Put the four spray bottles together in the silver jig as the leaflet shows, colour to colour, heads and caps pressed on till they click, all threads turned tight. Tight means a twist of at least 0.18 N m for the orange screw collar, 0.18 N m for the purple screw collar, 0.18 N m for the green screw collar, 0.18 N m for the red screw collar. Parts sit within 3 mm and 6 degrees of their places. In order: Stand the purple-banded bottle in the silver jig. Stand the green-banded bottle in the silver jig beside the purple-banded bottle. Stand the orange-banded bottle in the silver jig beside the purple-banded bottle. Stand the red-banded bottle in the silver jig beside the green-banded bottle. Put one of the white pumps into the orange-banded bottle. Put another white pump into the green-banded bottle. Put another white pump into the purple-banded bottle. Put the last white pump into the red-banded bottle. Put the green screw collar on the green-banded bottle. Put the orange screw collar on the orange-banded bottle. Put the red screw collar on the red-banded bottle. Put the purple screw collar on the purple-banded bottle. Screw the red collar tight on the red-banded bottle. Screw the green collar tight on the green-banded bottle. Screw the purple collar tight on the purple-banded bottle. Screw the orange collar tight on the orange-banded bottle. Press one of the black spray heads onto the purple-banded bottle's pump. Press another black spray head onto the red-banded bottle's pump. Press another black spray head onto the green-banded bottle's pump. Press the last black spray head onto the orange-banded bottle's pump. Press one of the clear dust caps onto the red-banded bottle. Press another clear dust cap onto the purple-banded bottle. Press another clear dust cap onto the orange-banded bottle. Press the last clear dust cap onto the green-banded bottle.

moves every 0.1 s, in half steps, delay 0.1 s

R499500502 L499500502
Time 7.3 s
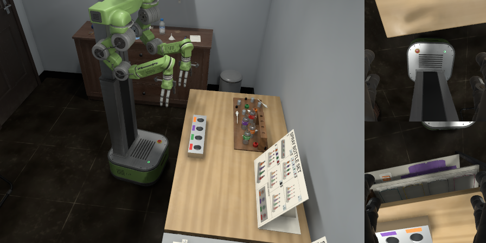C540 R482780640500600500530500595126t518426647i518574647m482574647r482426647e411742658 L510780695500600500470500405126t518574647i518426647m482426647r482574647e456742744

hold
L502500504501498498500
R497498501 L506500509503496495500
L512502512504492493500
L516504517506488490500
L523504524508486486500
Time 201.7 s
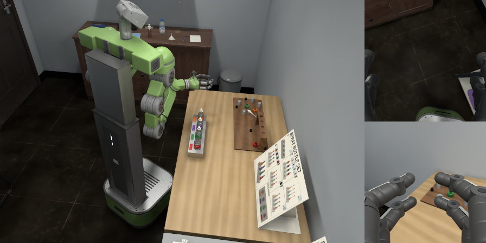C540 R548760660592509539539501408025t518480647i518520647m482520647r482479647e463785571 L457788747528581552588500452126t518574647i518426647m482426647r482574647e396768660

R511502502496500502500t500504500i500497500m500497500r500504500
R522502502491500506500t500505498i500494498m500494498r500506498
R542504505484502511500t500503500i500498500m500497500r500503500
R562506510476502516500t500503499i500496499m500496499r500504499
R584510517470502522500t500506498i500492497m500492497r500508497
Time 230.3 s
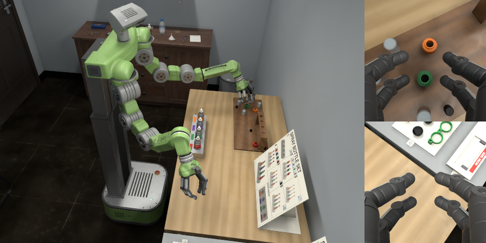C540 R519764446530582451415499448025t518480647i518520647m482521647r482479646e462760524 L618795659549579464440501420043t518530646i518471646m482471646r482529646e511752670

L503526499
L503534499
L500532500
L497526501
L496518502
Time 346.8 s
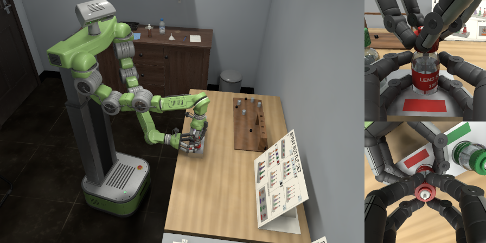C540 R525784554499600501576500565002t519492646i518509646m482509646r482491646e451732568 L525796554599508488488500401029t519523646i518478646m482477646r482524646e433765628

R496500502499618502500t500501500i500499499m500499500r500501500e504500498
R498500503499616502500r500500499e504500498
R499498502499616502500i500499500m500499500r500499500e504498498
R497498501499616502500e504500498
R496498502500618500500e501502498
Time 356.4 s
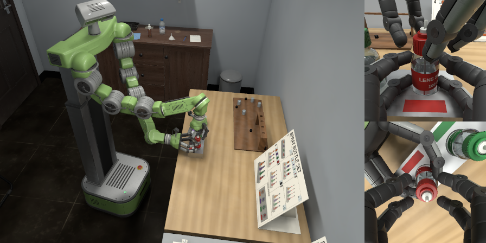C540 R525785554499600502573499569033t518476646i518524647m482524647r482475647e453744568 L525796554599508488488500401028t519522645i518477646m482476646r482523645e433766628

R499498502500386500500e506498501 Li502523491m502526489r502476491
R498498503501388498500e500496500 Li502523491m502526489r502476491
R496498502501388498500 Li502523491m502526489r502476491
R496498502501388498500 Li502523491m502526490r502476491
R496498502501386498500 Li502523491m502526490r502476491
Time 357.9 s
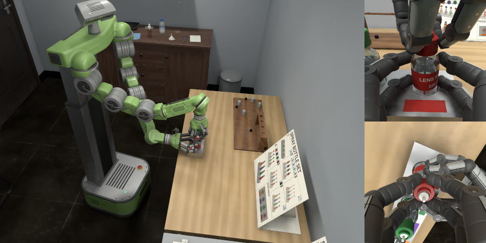C540 R525785554499600501404499473000t519492645i518506644m482506645r482491645e454748567 L525796554599508488488500401028t519522645i518477646m482477646r482523645e433765628

R498496503499594502500t499515493i500477487m500477487r500526486 Li502523490m502526489r502476490
R496494502497614501500t499505498i500484492m500485492r500520490 Li502523490m502526489r502476490
R497494501497618501500t498502500i500485493m500487494r500517492 Li502523491m502526489r502476491
R497496501499618502500t498500500i500488494m500490495r500514494 Li502523491m502526489r502476490
R497496501499618502500t498499501i500493496m500494497r500511496 Li502523491m502526489r502475490
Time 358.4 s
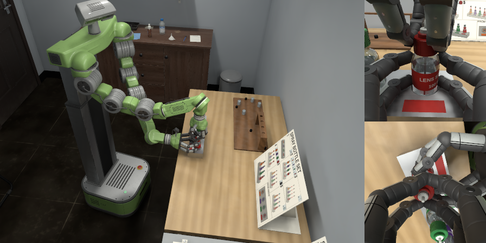C540 R526785554499600502420498561000t520499642i518504645m482504644r482492645e453745568 L525796554599508488488500401028t519522646i518478645m482477646r482524645e433765628

R496496500496618502500t498498501i500496498m500497498r500508497 Li502523491m502526490r502475491
R496498500496618502500t498497502i500499499m500499499r500506498 Li502522492m502526490r502475491
R496498500499618502500t498496502i500500499m500499500r500504499 Li502522492m502526490r502475491
R494498501499618502500t498495502i500500499m500499500r500503499 Li502522492m502526490r502475491
R496498500498618503500i500501500m500500501r500502499 Li502522492m502526490r502475491
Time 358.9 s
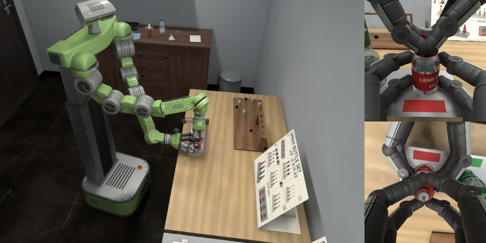C540 R526785554500600501519499598000t520497644i518507645m482507645r482491646e452740568 L525796554599508488488500401028t519522646i518478645m482477646r482524646e433765628

R496500502498618503500t499495502 Li502522492m502526490r502475490
R496498502499618502500m500501500r500501500 Li502522492m502526490r502475490
R496498502499616502500i500499501m500498500 Li502522491m502526489r502475490
R494498501499616502500i500501501m500501500 Li502522491m502526489r502475490
R496498502499618502500r500500499e501490498 Li502522491m502526489r502475490
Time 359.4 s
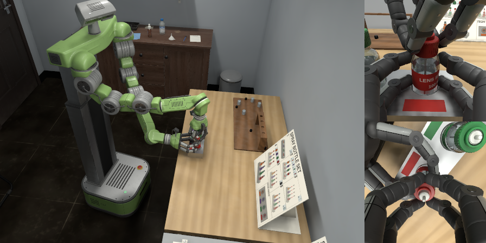C540 R526785554499600501596501527000t520493645i518507646m482508646r482492646e451733568 L524796554599508488488500401028t518522646i518478645m482477646r482524646e433765628

R496500502499620502500i500502500e504502498 Li502522491m502526489r502475490
R496498502499618502500t499498501i500499500m500497500e504498498 Li502523491m502526489r502475490
R496498502499618502500e503498499 Li502523491m502526489r502475490
R496498502499618502500i500502500m500498499e503500499 Li502523491m502526489r502475490
R497498501499620502500i500502501m500496499r500499501e503498499 Lt499487496i502524490m502527489r502476491
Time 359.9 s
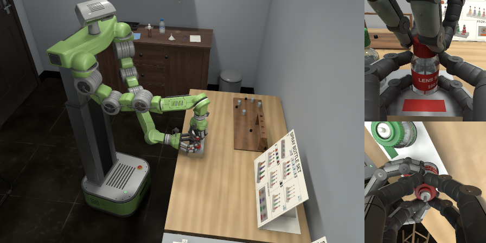C540 R526785554499600502567502426000t519490646i518505646m482511648r482493645e451733568 L524796554599508487487500401029t518521645i518476647m482476647r482522645e433766629

R496498500497620501500i500503501r500498501e503498499 Li502528487m502528488r502479493
R497498501496622502500r500499501e504498500 Lt500490498i502526489m502530487r502480495
R494498501498614503500e506496499 Li502527488m502529487r502482496
R494498501500574504500 Lt500491498i502530487m502530487r502484497
R494498501501530503500i500504501 Lt500488496i500526489m500527489r500482495
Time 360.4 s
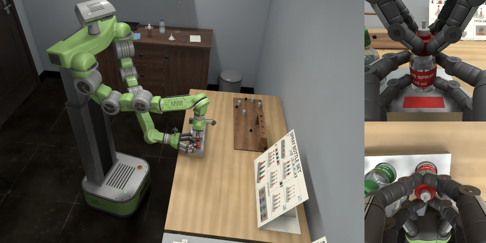C540 R526785554500600501471501404000t519490646i518504645m482511648r482493646e451733568 L523796554599508486486501401028t518519644i518475647m482475647r482519643e432766630

hold
hold
R499498502500500500500 L499498502500500500500
Li500528488m500528488
Ri500503501
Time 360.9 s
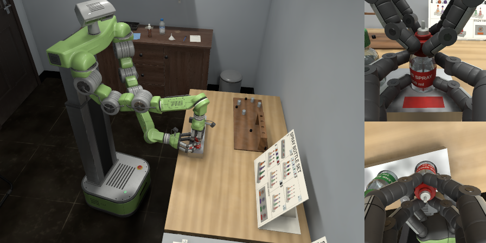C540 R526785554501600502468502405000t519491646i518505646m482511648r482493646e450734568 L523796554598509484484501401027t518518644i518475647m482475647r482518643e432766631

hold
R497498501500500500500 L499498502500500500500
Ri500502500 Li500526489m500526489
Ri500503500m500498498r500498500
Lt500487495i500524490m500524491r500481494
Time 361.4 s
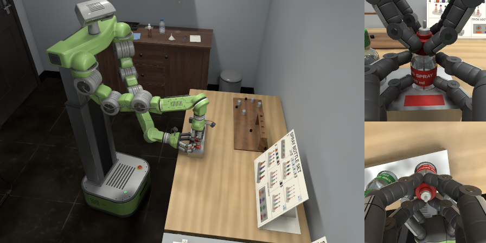C540 R526785554501600502468502405000t519491646i518506645m482511648r482493646e450734568 L523796554598509484483501401027t518519645i518476647m482477646r482519643e432766631

R499498502500500500500i500503501 L499498502500500500500
Rr500498501
hold
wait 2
Rt500499500i500504501m500499499r500497501 Lt500493498i500514496m500513496r500489497
Rt500492501i500510502m500505500r500490502 Lt500499500i500501500m500501500r500499500
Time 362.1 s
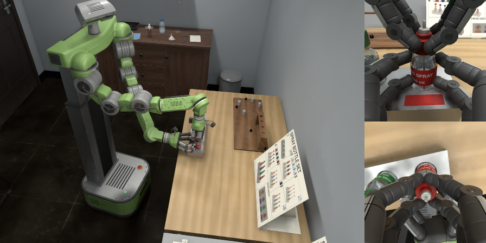C540 R526785554501600502469502405000t519491646i518506645m482511647r482493646e450734568 L522796554598510483483502402027t518519645i518476647m482477646r482518644e431766632

Rt500485501i500518501m500513500r500482501 Lt500501500i500499500m500499500r500501500
Rt500483500i500521501m500516500r500480501 Lt500501500i500499500m500499500r500502501
Ri500518500m500513499r500485500 Lt500502499i500499499m500499499r500503500
Ri500508500m500507500r500493500 Lt500502499i500498499m500498499r500503500
Rm500502500 Lt500510501i500492500m500492500r500511502
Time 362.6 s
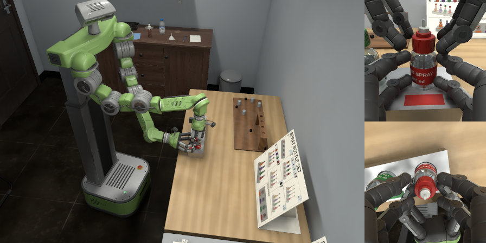C540 R526785554501600502468502405039t519473647i518527646m482527646r482473647e450734568 L522796554598510483483502401032t518522645i518474647m482474646r482520644e431766631

Lt500511502i500490500m500491501r500514503
Lt500509502i500493500r500511502
Lt500505501i500498500m500497500
hold
hold
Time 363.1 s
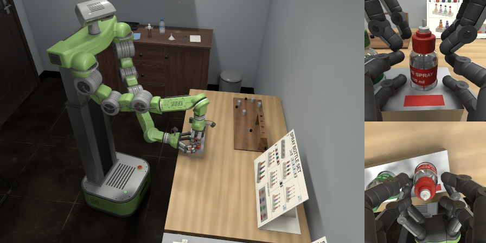C540 R526785554501600502468502405041t519472646i518528647m482528647r482472647e450734568 L523796554598509484483501401053t518534647i518466647m482466647r482534646e432766631

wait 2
R496486502499504502500 L497500505
R493472503500508504500 L490500508498498499500
R495456504e510476499 L471496508498496499500
R495448504499492502500t500502500i500497500m500497500r500503500e512482500 L454492509498494499500
R497458508498458499500m500496499r500504499 L456494522
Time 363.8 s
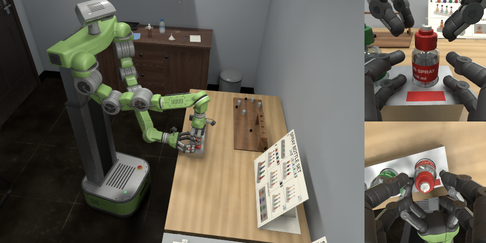C540 R525780554499600502465501406041t519472646i518528647m482528647r482472647e451730568 L520796555598509485485501401053t518534647i518466647m482466647r482534646e430767632

R498478511498426499500t500508498i500488497m500488497r500512497 L471494536498496499500
R500492514500406500500t500501500i500498500m500498500r500502500 L490498557
R501496517500396500500t500507499i500490498m500490498r500510498 L505498569
R501500517501392498500t500498501i500504501m500504501r500495501 L511500573
R499500516501390498500m500504501r500495501 L514498565
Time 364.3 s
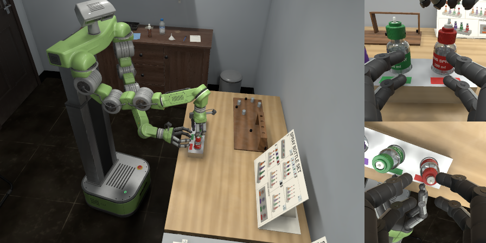C540 R526774557499600500542500409025t519478646i518519645m482518645r482482645e452732570 L515795568599509487487500401053t518534647i518466647m482466647r482534646e424770647

R499498513500390500500t500497501e503502507 L521500541e497506524
R499498513500392500500m500503501r500497501e501494506 L530502516
R499500513500392500500e501496506 L537502502
R502500513500390500500e500496504 L538502495
R500498514500390500500 L531502496
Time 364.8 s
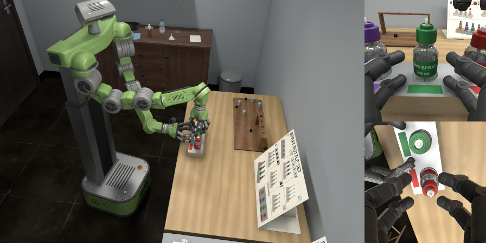C540 R526774560500600500599500490033t519476647i518524646m482524647r482475647e453732572 L523796575599509488488500401053t518534647i518466647m482466647r482534646e427771648

R499498516500392500500 L522498499
R498498515500392500500e506502506 L511498502
R499498513500390500500e503494507
R499498513500390500500e506496506
R498500515500392500500e506500506 L497500501
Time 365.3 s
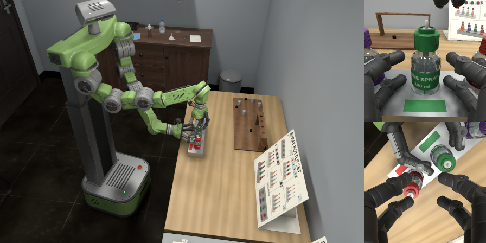C540 R527774564500600500559500580033t519476647i518525646m482524647r482475647e453733573 L527796574599509488488500401053t518534647i518466647m482466647r482534646e428770647

R499498516500392500500e505498508
R500498514500390500500e504500505
R499498513500390500500e504500505
R499498513500392500500e504498505
R499498513500392500500e505498508
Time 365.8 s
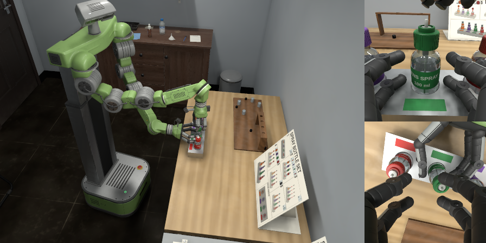C540 R528774567500600500461500592033t519476647i518525646m482524647r482475647e453733575 L527796574599509488487500401053t518534647i518466647m482466647r482534646e428770647

R500498514500390500500e503498507
R499498516500390500500e503500507
R498498515500392500500e503502507
R499498513501392498500e504502505
R499498513501392498500e504500505
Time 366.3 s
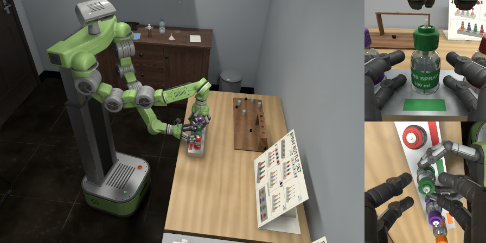C540 R528774571500600500403500524033t519476647i518525646m482524647r482475647e454733577 L527796574599509488487500401053t518534647i518466647m482466647r482534646e428770647

R499498513500398500500
R500498512500408500500
R499498509500434500500
R499498506500460500500 Lt500497500i500503500m500503500r500498500
R497498505501480498500 Lt500495500i500505500m500505500r500495500
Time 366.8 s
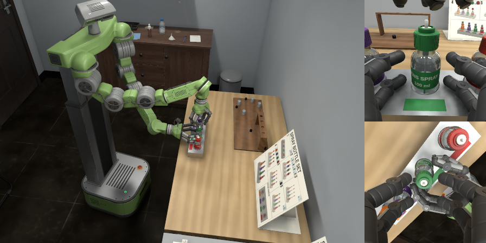C540 R529774574499600500421500439033t519476647i518525646m482524647r482475647e455734578 L527796574599509488487500401053t518534647i518466647m482466647r482534646e428770647

Lt500495500i500505500m500505500
Lt500495500i500505500m500505500r500495500
Lt500494500i500505500m500505500r500495500
Lt500494500i500505500m500505500r500495500
Lt500494500i500505500m500505500r500496500
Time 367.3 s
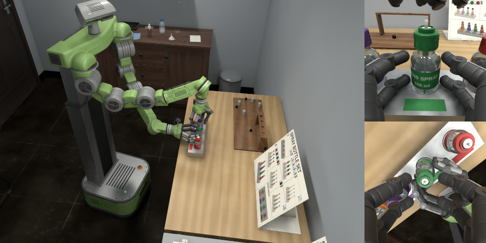C540 R529774574500600500424500435033t519476647i518525646m482524647r482475647e455735578 L527796574599509488487500401037t518526647i518473647m482473647r482527646e428770647

Lt500499500i500502500m500501500r500496500
Lt500495498i500507498m500507498r500494499
Lt500488495i500517494m500517494r500484495
Lt500481493i500526490m500527490r500476491
Lt500481493i500527490m500527490r500475490
